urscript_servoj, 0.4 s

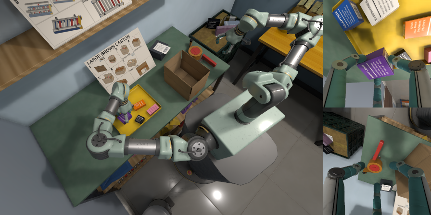R joints 141 67 -124 123 -112 95 114, 441 -342 1050, 35 0 -94, 0 100 0, 65, tips 0 -40 147, 35 20 147, -35 20 146. L joints 118 60 -125 109 -121 107 -61, 430 407 920, -7 23 -97, 29 -92 -24, 59, tips 0 37 146, 33 -18 146, -34 -18 146. Torso joints 307. Base. Camera 9 359 1782, 36 -18 -91, -54 -84 -5
servoj([2.4593, 1.1632, -2.1586, 2.1511, -1.9482, 1.6502, 1.9906]) # right
rq_move(139) # right
set_thumb([0.000, -0.040, 0.147]) # right
set_index([0.035, 0.020, 0.147]) # right
set_middle([-0.035, 0.020, 0.146]) # right
servoj([2.0592, 1.0438, -2.1781, 1.9103, -2.1111, 1.8702, -1.0696]) # left
rq_move(149) # left
set_thumb([0.000, 0.037, 0.146]) # left
set_index([0.033, -0.018, 0.146]) # left
set_middle([-0.034, -0.018, 0.146]) # left
set_torso([0.307])
set_base([0.000, 0.000, 0.0000])

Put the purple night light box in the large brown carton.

servoj([2.4596, 1.1641, -2.1584, 2.1519, -1.9485, 1.6500, 1.9908]) # right
set_thumb([0.000, -0.041, 0.147]) # right
set_index([0.035, 0.021, 0.147]) # right
servoj([2.1527, 0.7799, -2.0480, 1.9758, -1.9826, 1.9074, -1.2754]) # left
rq_move(183) # left
set_thumb([0.000, 0.028, 0.144]) # left
set_index([0.014, -0.012, 0.141]) # left
set_middle([-0.014, -0.012, 0.141]) # left
set_base([0.000, 0.000, -0.0004])
